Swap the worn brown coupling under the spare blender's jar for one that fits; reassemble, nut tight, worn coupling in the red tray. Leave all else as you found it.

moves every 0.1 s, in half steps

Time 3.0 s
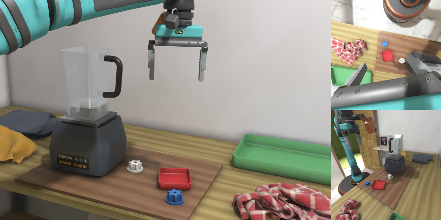C515 R509543481500600500400500498110

R498498498
E492510
E473535
E447569
E423601
E409619
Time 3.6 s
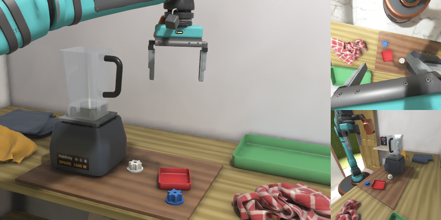C515 R509543481500600500400500498110

E411616
E428594
hold
hold
hold
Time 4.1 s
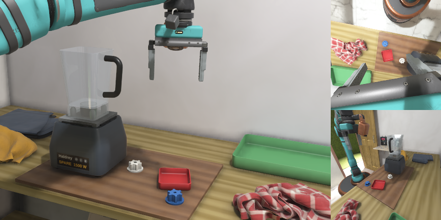C515 R509543481500600500400500498110

hold
hold
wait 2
R488496506506500500500
R478494517514500502500
R459494533526500503500
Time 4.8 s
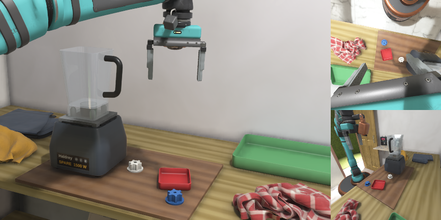C515 R508543482500600502400500498110

R445492549536498505500
R430492560544498505500
R422490570550498505460
R418488575554498506460
R415488575556498506460
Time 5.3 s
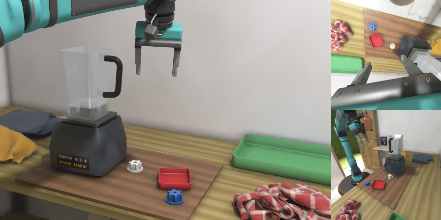C515 R495541495496595531400497496072

R415486577556498506460
R414486576556498507476
R414484576556498507500
R416484573556498507500
R422484567552498507500
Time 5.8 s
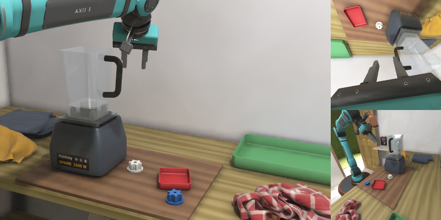C515 R481539508492580559400495493040

R430486559548498505500
R444488546538500505500
R459490533528500502500
hold
R489496507508500501500
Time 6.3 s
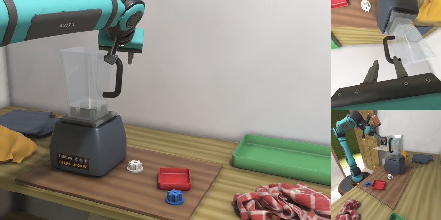C515 R470537517490563577400495492040

hold
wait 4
R498496498
R496494496
hold
hold
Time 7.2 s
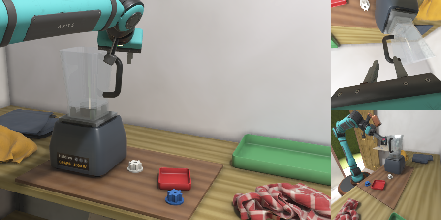C515 R470537517490563577401494492040

hold
hold
R497508512
R494520526
R490538547
R489550561
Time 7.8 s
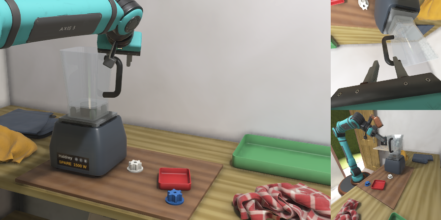C515 R469541522490563577401494492040

R489550561
R489546555
R490536545
R491532537
R493528534
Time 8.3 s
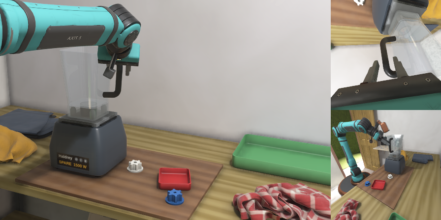C515 R467549532490563577401494492040

R496524528
R496514520
hold
hold
hold
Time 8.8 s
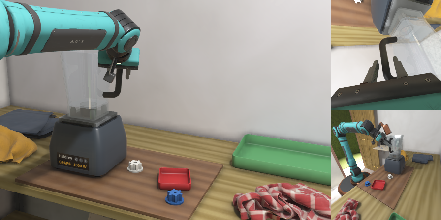C515 R467552535490563577401494492040

R498498498500500500460
hold
hold
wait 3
R498480498
R500462498
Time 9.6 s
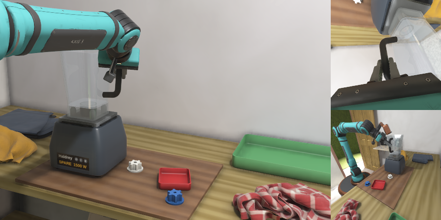C515 R467552535490563577401494492018

R500436498
R500420504
R506420523
R514432549
R523454586
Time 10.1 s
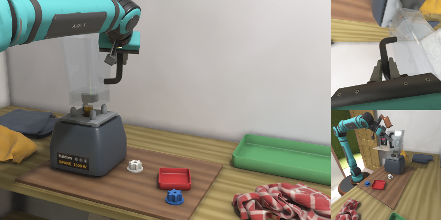C515 R468540538491564576400496492018

R530478615
R537504634
R538526640
R537546636
R534562629
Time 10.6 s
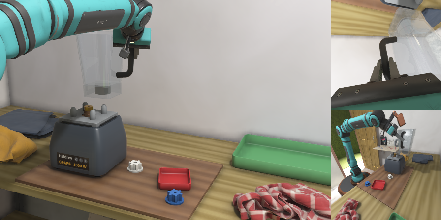C515 R474540560491564577400496492018

R532578621
R531590615
R531600607
R528610599
R527616590
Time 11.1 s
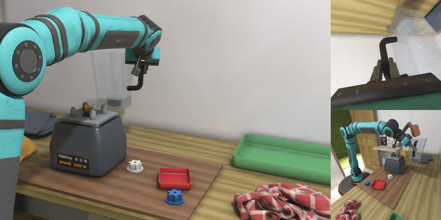C515 R481559585491564577400496492018

R525622584
R522624576
R521624566
R514612551
R509594533
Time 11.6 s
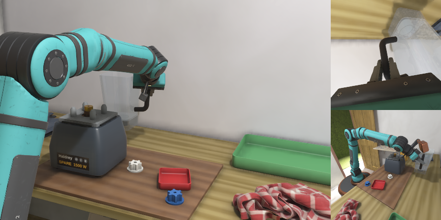C515 R486583600491563577400496492018

R505570518
R501552506
R500530502
hold
hold
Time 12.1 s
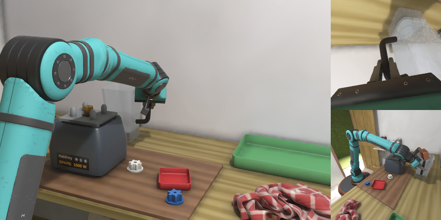C515 R487594603491563577400496492018

R496496498504500504500
R496494496503500506500
hold
hold
hold
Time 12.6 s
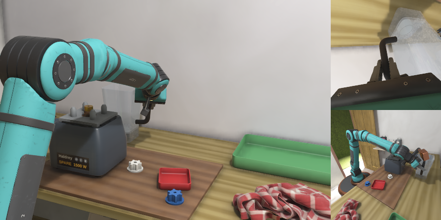C515 R487595603490563577400494492018

R498494498
R498498498502500504500
R500502498501500506500
R502506496
R502508496
R500510496
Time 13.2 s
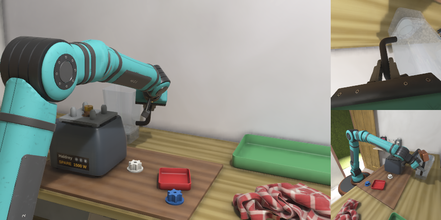C515 R487597602489563577401493492018

R498510496
R498510496
R498494498
hold
hold
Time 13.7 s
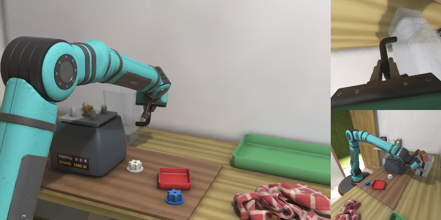C515 R487597602489562577401493492018

hold
hold
hold
R498496498500500500522
hold
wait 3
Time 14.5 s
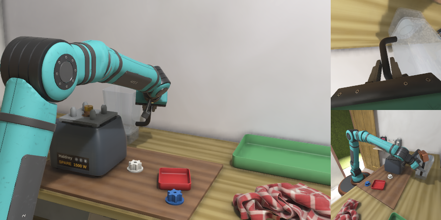C515 R487597602489563577401493491035

hold
R498496496
R499486484
R503472468
R507452444
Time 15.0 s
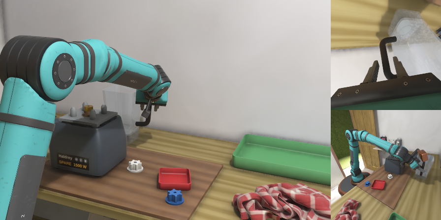C515 R487595600489563577401493492040

R506438426500502500500
R497432413498508498500
R482432408496514498500
R460434401494518498500
R442434394492520498500
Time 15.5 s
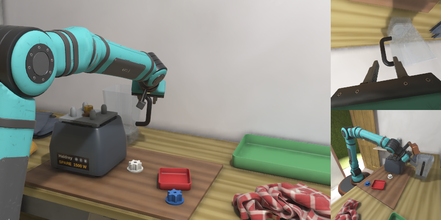C515 R485583584494564577400493498040

R428438390492522496500
R419444389494524496540
R411450390494524496540
R408454391496524496540
R404458392496522496532
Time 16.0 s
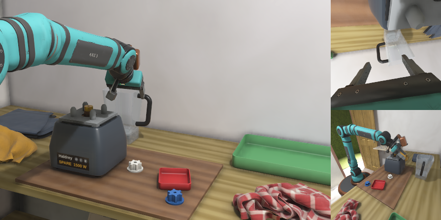C515 R470573563508567574401496514097

R402462391496522497500
R401466392495522497500
R399470392497520496500
R400474392497520497500
R401480396499518496500
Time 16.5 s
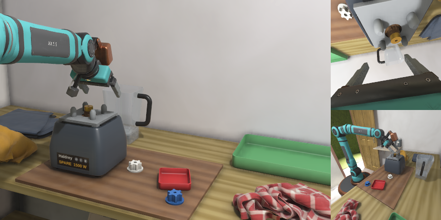C515 R451568543519568571404499527100

R408484404499516498500
R422490419499514498500
R442492437
R460496457500506500500
hold
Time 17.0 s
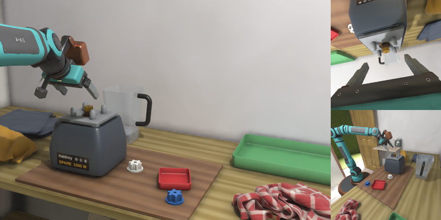C515 R438566530525568569406500535100

hold
R496496495
hold
hold
hold
R501514502
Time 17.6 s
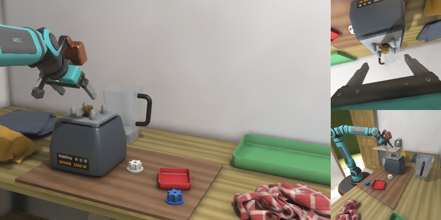C515 R437566529525568569406500535100

R502530506
R506554511
R507568514
R509570518
R509564520
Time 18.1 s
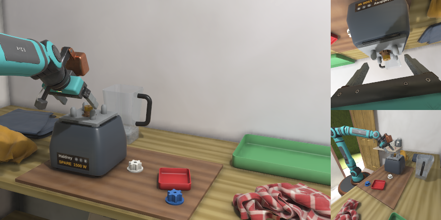C515 R438576531525568569406500535100

R508548521500498500500
R509534518
R504518511
hold
R501502502
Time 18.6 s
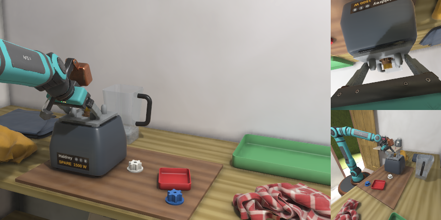C515 R439583535525568569406500534100

hold
R502498499500500500460
R501498497500500500460
R499498498500500500460
R499498498500500500490
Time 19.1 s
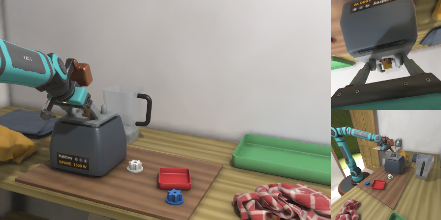C515 R439583535525568569406500534087

R499498498500500500490
R499498498500500500490
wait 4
R499480498
R499462498
R501436497
R504418499
R516418503
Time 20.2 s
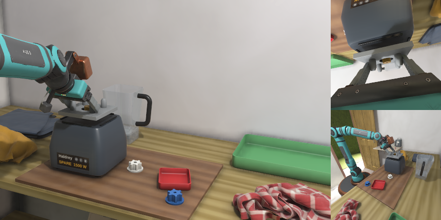C515 R440576535525568569406500534087

R533426509502502499500
R565442521
R596454531
R622468543500502500500
R635484549
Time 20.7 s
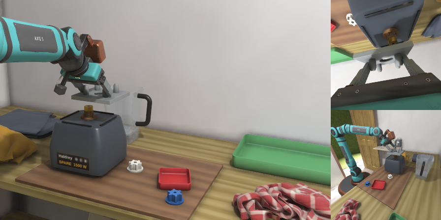C515 R452565539525568569406500535087

R641500553499504498500
R642514556501504497500
R639528559
R635542562
R629554564502504499500
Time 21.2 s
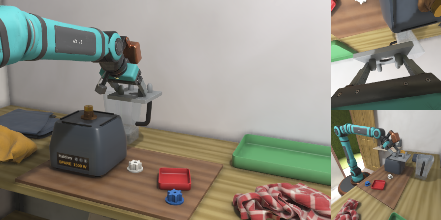C515 R478568551526568568407500536087

R621566565
R615578565
R605588564
R596598563
R588604564499502498500
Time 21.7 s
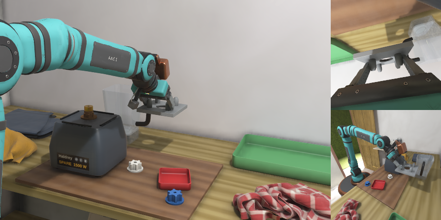C515 R500583563527568568407500537087

R577612564500504500500
R568618563
R559624560
R550624557502502499500
R539614547
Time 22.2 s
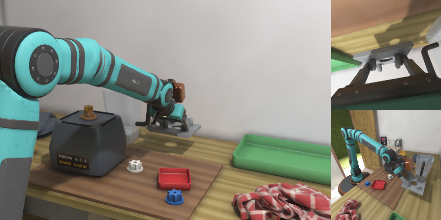C515 R513606576528568567408500539087

R528600536
R517578521
R509558511
R504534505
hold
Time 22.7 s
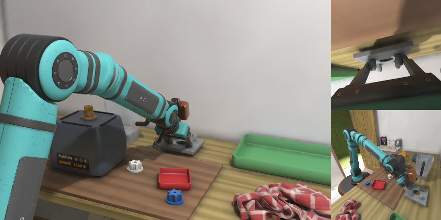C515 R517621581529568568408500539087

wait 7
R497494499
hold
hold
hold
hold
R499498498
R499504498
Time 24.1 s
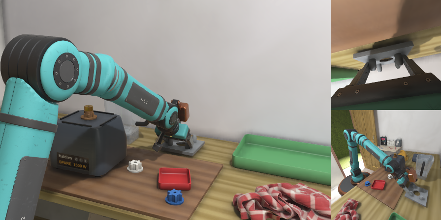C515 R517623581529568567408500539087

R499508498
R499512498
R497512499
R497512497
R497508497
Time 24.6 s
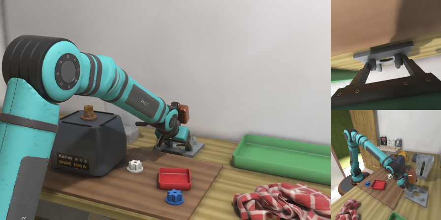C515 R518625581529568568408500539087

R499496498
hold
hold
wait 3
R497496497500500500513
hold
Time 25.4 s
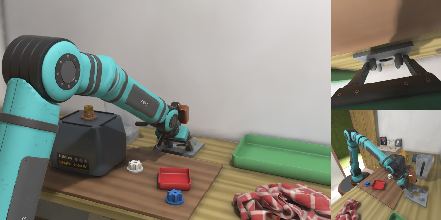C515 R518625581529568568408500539100

hold
hold
R499492498
R498478494
R496456491499502503500
R491430484499506507500
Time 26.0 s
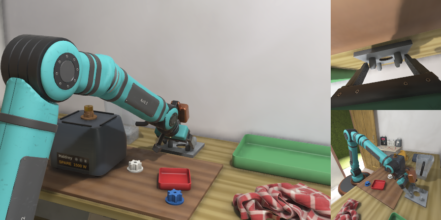C515 R517623581529568567408500539100

R487410479495512515500
R477406473492520523500
R467408466492526530500
R455418462490532534500
R447424460490534537500
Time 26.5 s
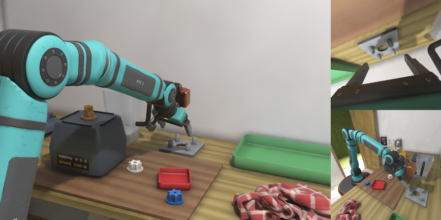C515 R513607576526575561414489551100

R438430458489536537500
R434434458488538537500
R429438455486538535500
R428438454486540533500
R423444454485540531500
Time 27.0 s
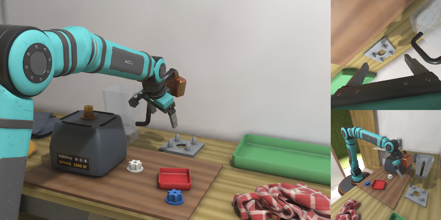C515 R501595568521585549434475571100

R422444455485540530475
R420446455486540530500
R416450455485542528500
R415452455483542527500
R412454456484542526500
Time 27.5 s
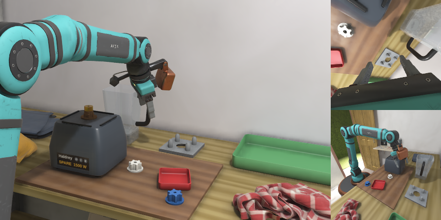C515 R486585560515592536461472588075

R410456456482544525500
R409460456483544524500
R406460456481544522500
R405462457481544521500
R403464458481544519500
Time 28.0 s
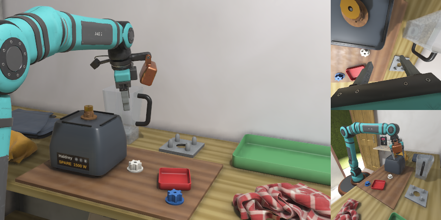C515 R469578552509597522492479597075

R401466458480546518500
R399468458480546518500
R398470461479546515500
R403474463480542514500
R415478469482536511500
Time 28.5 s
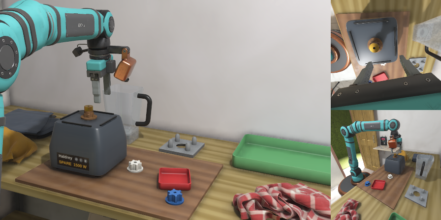C515 R451572544503600507524492597075

R434484475485526508500
R453488483489518505500
hold
hold
hold
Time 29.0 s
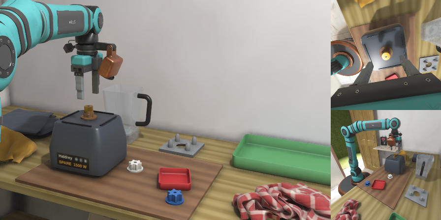C515 R442570541500600500536500593075

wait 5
R499500498
hold
hold
hold
R499502498500504500461
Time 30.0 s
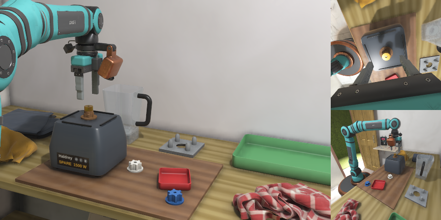C515 R442571541500600499536501593075

R499506498500510500500
R499516498502518499500
R499522498502526499500
R499526498502530499500
R499528498500530500500
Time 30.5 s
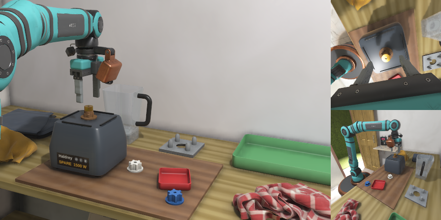C515 R442574541500600500546500589062

R499530498500526500500
R499530498500518500500
R499528498500512500500
R499524498
R499516498
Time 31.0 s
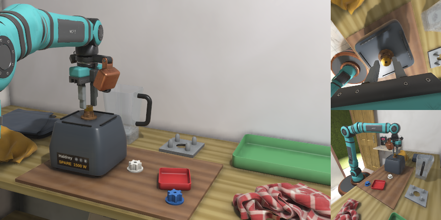C515 R442580541500600500557500582036

hold
hold
hold
R500498497500500500464
hold
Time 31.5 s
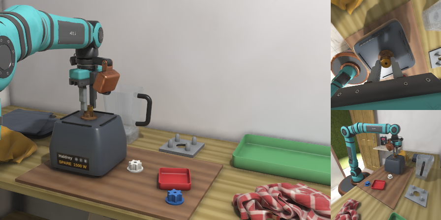C515 R442581541500600500558500582026

hold
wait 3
R498498497500476500500
R498498497500450500500
R498498497500410500500
R498498497500380500500
